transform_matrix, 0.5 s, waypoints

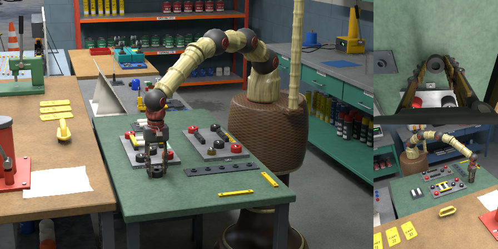R 694 446 23, -1 -1 -100, 100 -5 -1, 46. Base. Camera 1176 2330 832, -29 -91 -31, -95 31 0
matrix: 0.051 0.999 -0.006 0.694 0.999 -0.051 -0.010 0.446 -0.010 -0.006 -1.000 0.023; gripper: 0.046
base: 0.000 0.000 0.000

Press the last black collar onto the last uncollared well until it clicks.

matrix: 0.051 0.999 -0.005 0.665 0.999 -0.051 -0.008 0.433 -0.009 -0.004 -1.000 0.081; gripper: 0.036
base: 0.000 0.000 0.001
